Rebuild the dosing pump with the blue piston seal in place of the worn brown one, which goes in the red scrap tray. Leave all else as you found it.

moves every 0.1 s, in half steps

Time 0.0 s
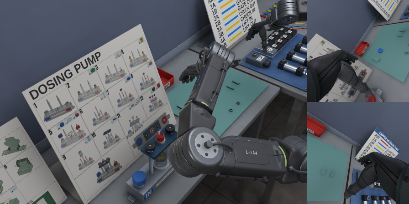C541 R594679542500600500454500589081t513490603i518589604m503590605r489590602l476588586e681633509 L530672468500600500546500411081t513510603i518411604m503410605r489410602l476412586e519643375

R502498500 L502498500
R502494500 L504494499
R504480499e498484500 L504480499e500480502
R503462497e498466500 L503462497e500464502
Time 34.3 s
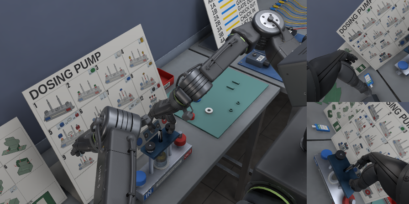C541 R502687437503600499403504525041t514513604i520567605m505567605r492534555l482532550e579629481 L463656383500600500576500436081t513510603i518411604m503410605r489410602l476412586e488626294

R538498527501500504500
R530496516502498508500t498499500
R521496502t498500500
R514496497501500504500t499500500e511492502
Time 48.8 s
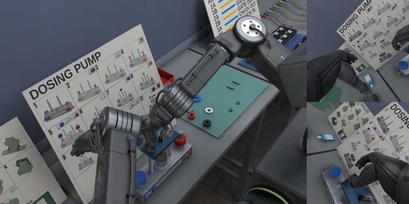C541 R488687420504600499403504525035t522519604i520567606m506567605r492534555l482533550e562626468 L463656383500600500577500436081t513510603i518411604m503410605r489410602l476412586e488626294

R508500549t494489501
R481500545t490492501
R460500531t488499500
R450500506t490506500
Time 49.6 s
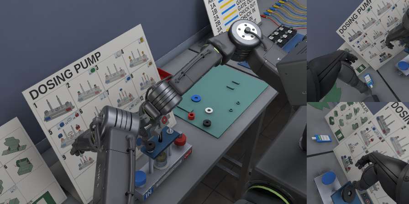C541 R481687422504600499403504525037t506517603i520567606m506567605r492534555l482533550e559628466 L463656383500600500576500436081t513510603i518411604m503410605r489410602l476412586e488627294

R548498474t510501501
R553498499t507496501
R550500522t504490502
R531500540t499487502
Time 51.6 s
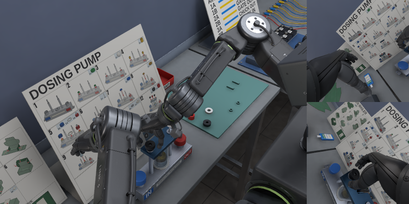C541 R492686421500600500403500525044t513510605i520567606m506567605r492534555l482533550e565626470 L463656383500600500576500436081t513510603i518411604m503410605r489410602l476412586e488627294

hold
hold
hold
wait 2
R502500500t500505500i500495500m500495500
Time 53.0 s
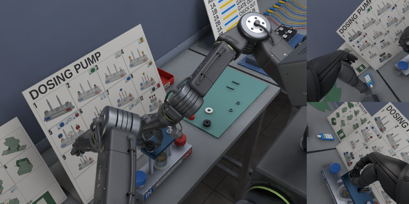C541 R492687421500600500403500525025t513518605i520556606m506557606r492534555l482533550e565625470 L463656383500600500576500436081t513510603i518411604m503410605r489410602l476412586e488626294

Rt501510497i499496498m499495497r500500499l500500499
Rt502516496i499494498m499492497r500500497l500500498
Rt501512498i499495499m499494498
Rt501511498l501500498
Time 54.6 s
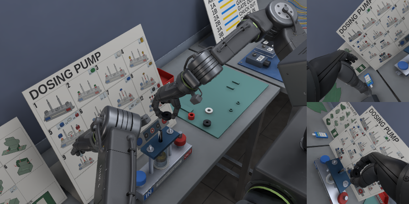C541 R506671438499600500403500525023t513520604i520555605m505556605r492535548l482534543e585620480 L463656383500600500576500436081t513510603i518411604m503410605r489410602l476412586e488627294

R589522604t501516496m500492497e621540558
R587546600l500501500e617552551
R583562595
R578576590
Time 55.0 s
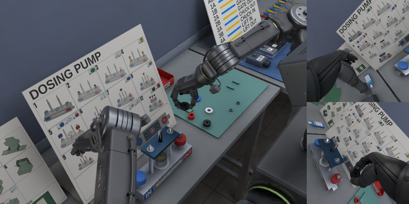C541 R520679455499600499403500525023t513520604i520555605m505556605r492536547l482535543e605628489 L463656383500600500576500436081t513510603i518411604m503410605r489410602l476412586e488627294

R576580586
R575584584
R575584584
R573584585e599558495
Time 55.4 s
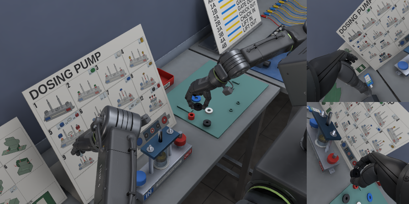C541 R533693469500600499403500525023t513520604i520555605m505556605r492536547l482535543e624641492 L464656383500600500576500436081t513510603i518411604m503410605r489410602l476412586e488627294

R573584585
R573584583
R572584581
R564582572
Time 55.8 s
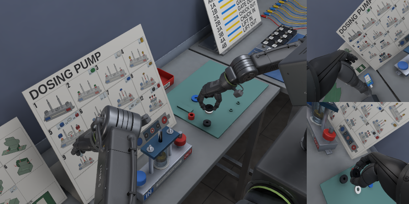C541 R545708484500600499403500525023t513520604i520555605m505556605r492536547l482535543e640650489 L464656383500600500576500436081t513510603i518411604m503410605r489410602l476412586e488627294

R551578559
R535574540
R521568522
R510554510
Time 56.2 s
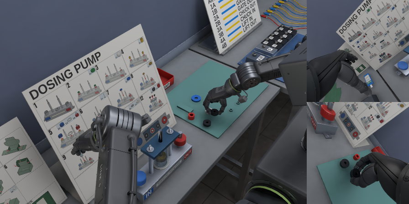C541 R551720490500600500403500525023t513520604i520555605m505556605r492536547l482535543e645655487 L464656383500600500576500436081t513510603i518411604m503410605r489410602l476412586e488627294

R505540503
R502522500
R502510498
R502502498
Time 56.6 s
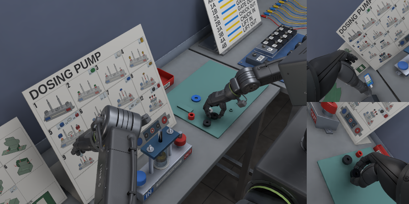C541 R551725491500600500403500525023t513520604i520555605m505556605r492536547l482535543e645656487 L464656383500600500576500436081t513510603i518411604m503410605r489410602l476412586e488627294

hold
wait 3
R499498496
hold
hold
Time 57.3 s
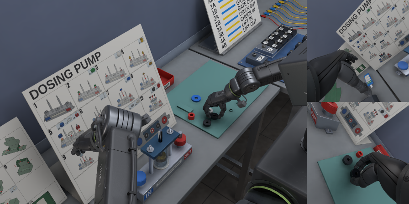C541 R551725490500600500403500525023t513520604i520555605m505556605r492536547l482535543e644656487 L464656383500600500576500436081t513510603i518411604m503410605r489410602l476412586e488627294

R500498498
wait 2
Rt501508498i500496499m500496498
R502500500t501500500i500499500m500499500
Rt500499500i500501500m500501500
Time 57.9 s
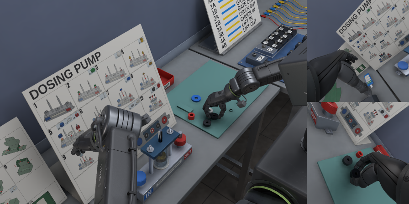C541 R551725490500600500403500525025t513519604i520556605m505557605r492536547l482535543e644656488 L464656383500600500576500436081t513510603i518411604m503410605r489410602l476412586e488627294

R502498498t500499500i500502500m500502500
R502484498t500499500i500503500m500503500
R499466496t500498500i500503500m500503500
R488438484500502500500t500492500i500509500m500509500r500500501l500499502
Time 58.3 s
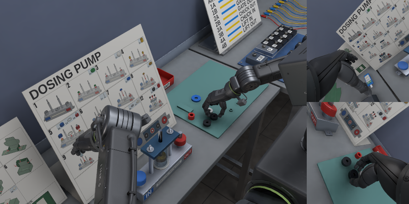C541 R551722490500600500403500525030t513517605i520559605m505560605r492536547l482535543e645656487 L464656383500600500576500436081t513510603i518411604m503410605r489410602l476412586e488627294

R475416469500506500500t500489500i500513500m500512500r500498505l501498503
R456410446500512500500l501498505e463466516
R442414429500514500500r500499503l500500503e431456523
R433422416500518500500r500500502l500500503e407448526
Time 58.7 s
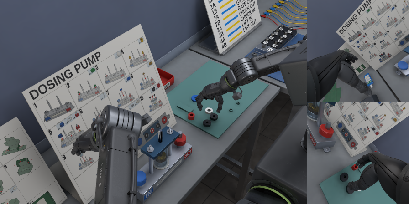C541 R543707481500600500405500531051t513507605i520571605m505571605r492534552l482533547e640651489 L464656383500600500577500436081t513510603i518411604m503410605r489410602l476412586e488626294

R428426411500518500500m500501500r500500502e392444523
R428428409500518500500
R425432408500518500500r500500502l500500501
R425438406500520500500l500500501
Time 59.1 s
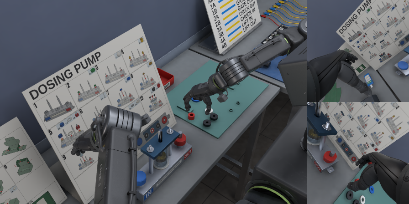C541 R530695466501600500409501542052t513506604i520571605m505571605r492534554l482533549e620642493 L464656383500600500577500436081t513510603i518411604m503410605r489410602l476412586e488627294

R422446402500520502500r500500502e357436481
R419454399500520502500e355418461
R419462397498520502500e355398433
R417470397500522500500e358392409
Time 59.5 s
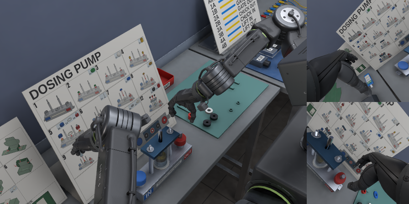C541 R515688449500600500415500552052t513506604i520571605m505571605r492534556l482533550e595628487 L463656383500600500577500436081t513510603i518411604m503410605r489410602l476412586e488626294

R419478397500522500500e369402393
R422482404500520500500e383426390
R430486413500518502500e402456404
R447498435500512502500e426484432
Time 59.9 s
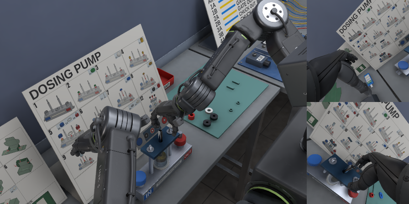C541 R502685433501600500422500562052t513506604i520571605m505571605r492534556l482533550e574614469 L463656383500600500577500436081t513510603i518411604m503410605r489410602l476412586e488627294

R468510456498508502500e448502458
R485512479
hold
hold
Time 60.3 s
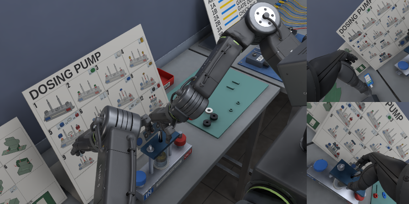C541 R498686429500600500423500564052t513506604i520571605m505571605r492534556l482533550e568614464 L463656383500600500576500436081t513510603i518411604m503410605r489410602l476412586e488626294

hold
hold
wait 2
R505500503
hold
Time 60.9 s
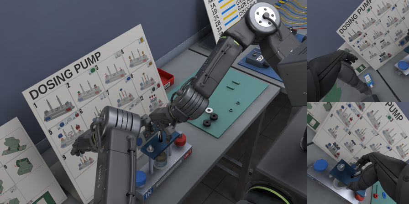C541 R499686430500600500423500564052t513506604i520571605m505571605r492534556l482533550e568614464 L463656383500600500576500436081t513510603i518411604m503410605r489410602l476412586e488627294

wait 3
Ri500501500
Rt500496500i499506501m500503500r500499504l501499501
Rt500490500i499512500m499509500r499501521l501498513
Rt500485499i498515499m499515500r498523542l499508533
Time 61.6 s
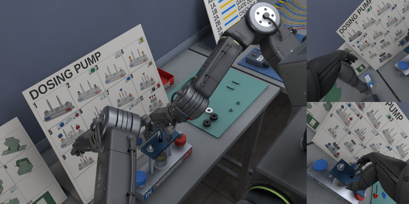C541 R499687430500600500423500564060t513503605i519577606m505575606r492532562l483532553e568614464 L463656383500600500576500436081t513510603i518411604m503410605r489410602l476412586e488627294

Rt500486499i498512499m498515500r497546542l495536539
Rr498554525l493555524
Rr500534507l495545506
Rr500516499l499524495
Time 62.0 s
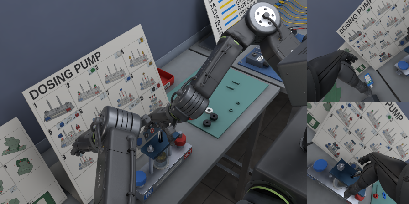C541 R499687430500600500423500564081t513490603i517588605m503589606r489583603l476579590e568614464 L463656383500600500576500436081t513510603i518411604m503410605r489410602l476412586e488627294

Rr500507499l500509496
R504504499t500505502i500496501m500495500r500499499l500501500
R504514499
R504522499
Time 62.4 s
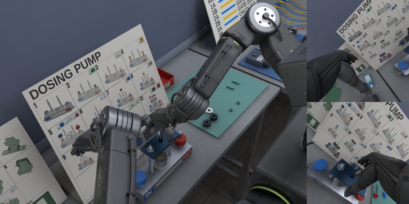C541 R499687430500600500423500564081t513491604i517585606m503587606r489586602l476586587e568615464 L463656383500600500576500436081t513510603i518411604m503410605r489410602l476412586e488627294

R502526500t500507502m500501500
R502526500t500521502i500496501m500498500
R502524502t500501500i500504499m501500500
R504518501t500513501i500498500m500495500
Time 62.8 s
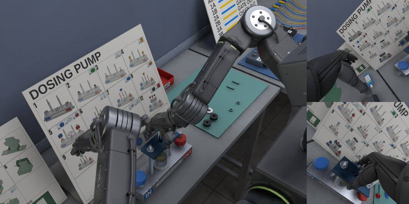C541 R499692429500600500423500564063t513506607i517579607m503584606r490584602l476584588e566617465 L463656383500600500576500436081t513510603i518411604m503410605r489410602l476412586e488627294

Rt501526498i500489501m500490500r500497500l500497502
Rt502536495i500483501m500488500r500501500l500499500
Rt500485498i501509498m500503500r500501500
R500500502t500481496i501513496
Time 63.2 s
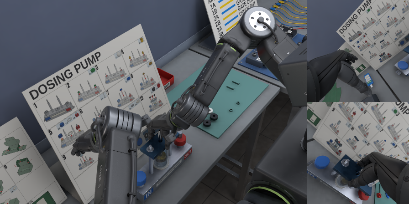C541 R499693429500600500423500564052t513510607i517574608m503575606r490584602l477581589e565618465 L464656383500600500576500436081t513510603i518411604m503410605r489410602l476412586e488626294

Rt500478495i501514495
Rt500490497i500507497
Rt500499500i500501499
Rt500503501
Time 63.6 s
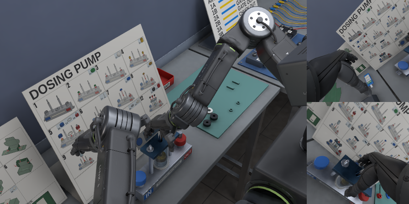C541 R499693430500600499423500564080t513492603i518585605m503583606r490584602l477581589e565618465 L463656383500600500576500436081t513510603i518411604m503410605r489410602l476412586e488627294

Rt500503501
R502500502t500508501i500493501m500496500r500495500l500495502
R502504502i500494500
Ri500495500m500496500r500495500l500494502
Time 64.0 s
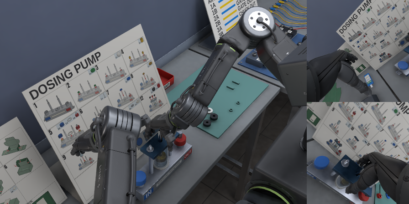C541 R499693430500600500423500564072t513497605i518581606m503582606r490582602l477578591e565618465 L463656383500600500576500436081t513510603i518411604m503410605r489410602l476412586e488627294

Rt500504500i500496500m500496500r500495500l500495501
R504500499t500504500i500495500m500496500r500495500l500496500
Ri500495500m500495500r500495500l499499499
Rt500504500i500496500m500495500r500495500l499501499
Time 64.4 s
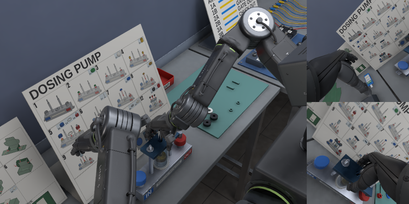C541 R499694430500600500423500564059t513503605i518574605m503576606r490575602l478568593e565618465 L463656383500600500576500436081t513510603i518411604m503410605r489410602l476412586e488627294

Rt500504500i500495500m500495500r500495500l499502498
Ri500495500m500495500r500495500
Rt500504500i500495500m500495500r500495500l500507498
Rt500499500i500501500m500495500r500495500
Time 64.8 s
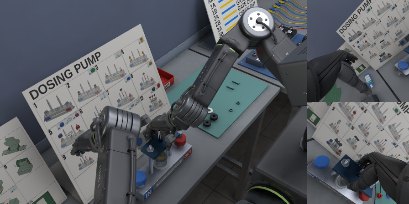C541 R499694430500600500423500564052t513506605i518570605m503570606r490570602l477571592e565618465 L463656383500600500576500436081t513510603i518411604m503410605r489410602l476412586e488627294

Rt500501500i500499500m500500499r500499500l500502500
Rt500508500i500496500m500499500l500499500
Rt501516499i500492499m500497499r500499500
Rt501519498i500490499m500495499r500498500l500499500
hold
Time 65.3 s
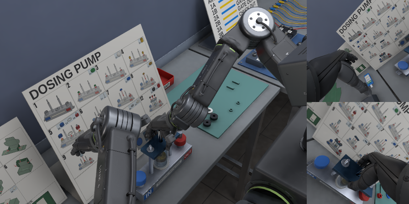C541 R499694430500600500423500564049t513508605i518569605m503570605r490570602l477573592e565618465 L463656383500600500576500436081t513510603i518411604m503410605r489410602l476412586e488627294

Rt501519498i499489499m500493499r500497500
Rl500499500
hold
Ri500489499m500494499
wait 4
R502496500
R502490500
R502480500
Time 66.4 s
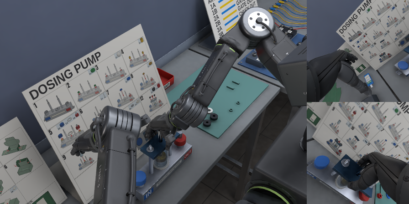C541 R499694430500600500423500564049t513508605i518569605m503569605r489570602l477572592e565618465 L463656383500600500576500436081t513510603i518411604m503410605r489410602l476412586e488627294

R504468499
R504456501
R504446499e517474494
R504432499e523468491
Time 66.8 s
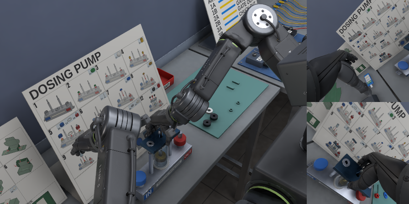C541 R499688430500600499423500564049t513508605i518569605m503569605r489570603l477572592e567615465 L463656383500600500576500436081t513510603i518411604m503410605r489410602l476412586e488627294

R504422499e528452480
R507418505e535448480
R513422514t499518497r500497499l500499500e542450487
R525438531e552456495
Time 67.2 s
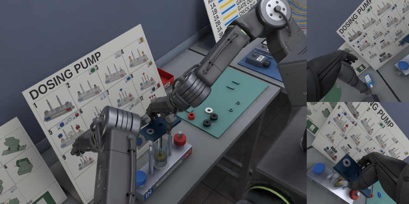C541 R499675430500600500423500564049t513508605i518569605m503569605r489569602l477572592e573607462 L463656383500600500576500436081t513510603i518411604m503410605r489410602l476412586e488626294

R538462553e562470513
R553492575e571488536
R566516590e576514560
R573534601e581536575
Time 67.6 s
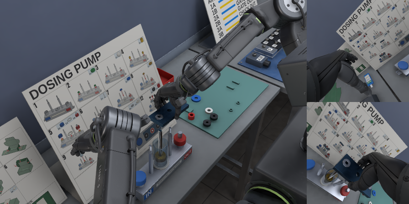C541 R507672441499600499423500564049t513507604i518569605m503569605r489569602l477571592e586604467 L463656383500600500576500436081t513510603i518411604m503410605r489410602l476412586e488626294

R577542604
R578544606
R577544604
R577544604
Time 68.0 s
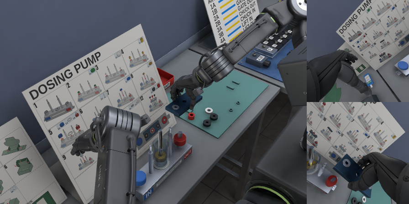C541 R519679459499600499423500564049t513507604i518569605m503569605r489569602l477571592e602612480 L463656383500600500576500436081t513510603i518411604m503410605r489410602l476412586e488627294

R577544604e605576553
R578544606e610590546
R578544606e612602538
R578546606e614606525
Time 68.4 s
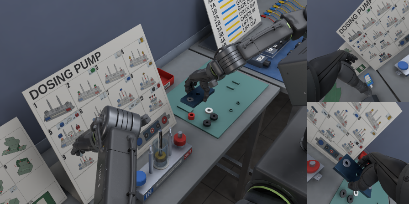C541 R532687477499600499423500564049t513507604i518569605m503569605r489569602l477571592e621627488 L463656383500600500576500436081t513510603i518411604m503410605r489410602l476412586e488627294

R577544604e609606512
R577544604502502500500
R577542604
R578542606
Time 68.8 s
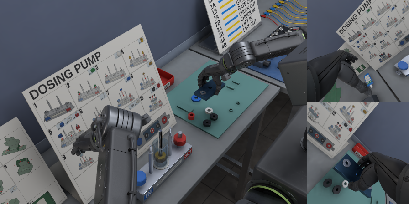C541 R545695495499600499423500564049t513507604i518569605m503569605r489569602l477571592e639644489 L464656383500600500576500436081t513510603i518411604m503410605r489410602l476412586e488627294

R578544606
R578544606
R575544605
R575542605
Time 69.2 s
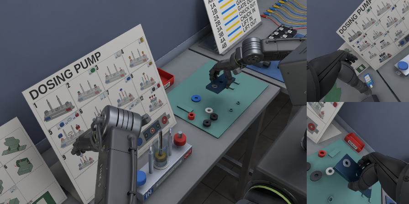C541 R558703514499600499423500564049t513507604i518569605m503569605r489569602l477571592e651653484 L464656383500600500576500436081t513510603i518411604m503410605r489410602l476412586e488627294

R575542605
R575544601
R569544596
R560548581
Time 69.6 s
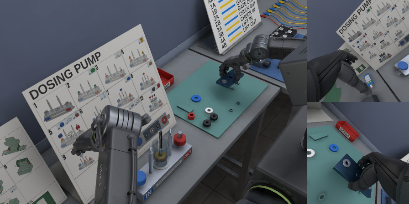C541 R570710529500600499423500564049t513507604i518569605m503569605r489569602l477571592e655656482 L464656383500600500576500436081t513510603i518411604m503410605r489410602l476412586e488627294

R546550564
R531552542
R517550523
R508542510
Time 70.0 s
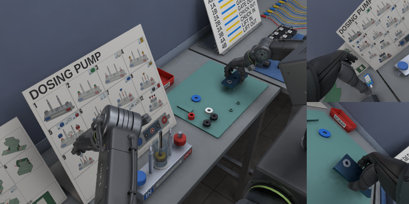C541 R578720540500600499423500564049t513507604i518569605m503569605r489569602l477571592e653657483 L464656384500600500576500436081t513510603i518411604m503410605r489410602l476412586e488627294

R505528503
R502516500
hold
hold
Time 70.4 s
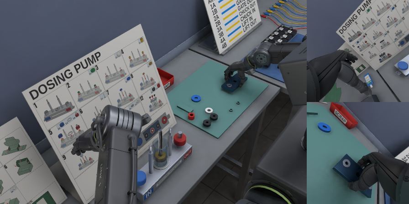C541 R578725541500600500424500564049t513507604i518569605m503569605r489569602l477571592e652657483 L464656384500600500576500436081t513510603i518411604m503410605r489410602l476412586e488627294

hold
hold
hold
R499498496
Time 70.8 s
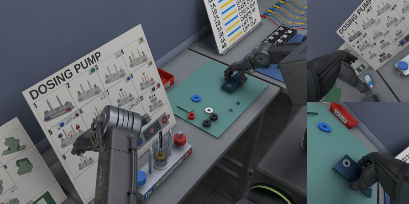C541 R578725541500600500424500564049t513507604i518569605m503569605r489569602l477571592e652657483 L464656383500600500576500436081t513510603i518411604m503410605r489410602l476412586e488626294

R499498494
hold
R499496496
hold
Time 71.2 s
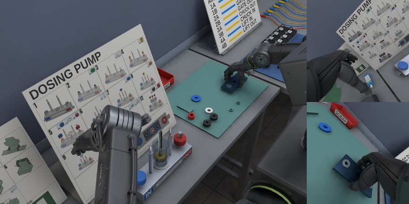C541 R578725541500600500424500564049t513507604i518569605m503569605r489569602l477571592e652657483 L464656383500600500576500436081t513510603i518411604m503410605r489410602l476412586e488626294

hold
R500500498t500510500i500495500m500497500r500499500
Rt499500500i500500501m500499500r500499500
Rt500499500i500501500m500501500r500501500l500501500
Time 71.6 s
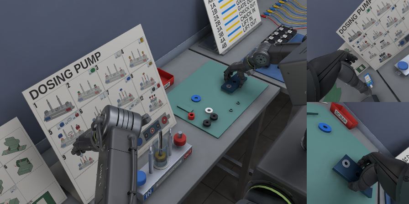C541 R578725541500600500424500564050t513506604i518569606m503569605r489569602l477571592e652657483 L464656383500600500576500436081t513510603i518411604m503410605r489410602l476412586e488626294

R502496498t500499500i500502500m500502500r500502500l500502500
R502484498t500499500i500502499m500503500r500503500l500502500
R499466494t500498500i500503500m500503500r500504500
R490444480500498500500t500494500i500507500m500507500r500508500l500506498
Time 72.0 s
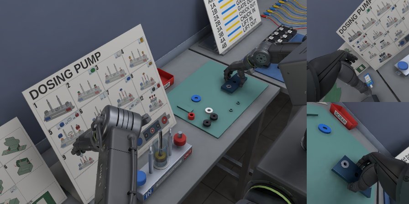C541 R578723541500600500424500565055t512504604i518572605m503572605r489572602l477573592e653657483 L464656384500600500576500436081t513510603i518411604m503410605r489410602l476412586e488626294

R476430462t500496500
R458432435500496500500
R443444414500494500500
R434454400500494500500
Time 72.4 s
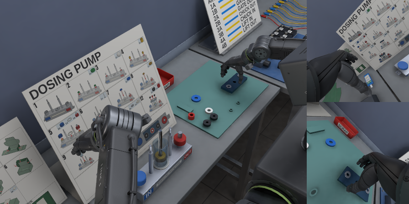C541 R571712532500600500422500563065t512500604i518578606m503578605r489578602l477579590e655656482 L464656383500600500576500436081t513510603i518411604m503410605r489410602l476412586e488626294

R431460396500494502500
R429462395500492502500
R428462393500492502500
R428462393500492502500
